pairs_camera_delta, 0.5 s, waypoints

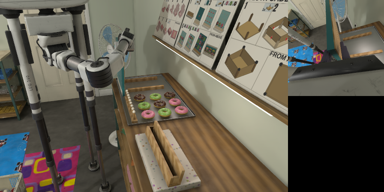R -134 -273 1318, -21 11 97, 97 -6 22, 27. Base. Camera 1430, -2 -90 -44

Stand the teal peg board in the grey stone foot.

position x=-7 y=-18 z=+28 rotation rx=-32.7 ry=+2.2 rz=-7.2 grip=-1 | base forward=+0 left=+0 turn_left=+0.0
